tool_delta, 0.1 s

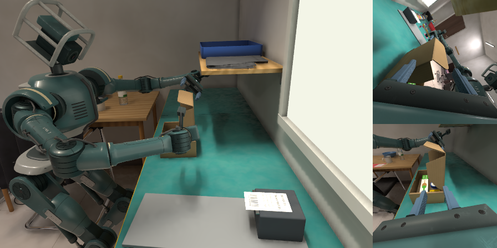R -23 378 896, 5 25 97, 98 -19 0, 41. L 6 313 1244, -16 14 -98, -69 -73 1, 91. Base. Camera 539, -1 36 93, 100 4 0

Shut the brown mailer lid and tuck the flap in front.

R500500500500500500500 L514490517497499487500
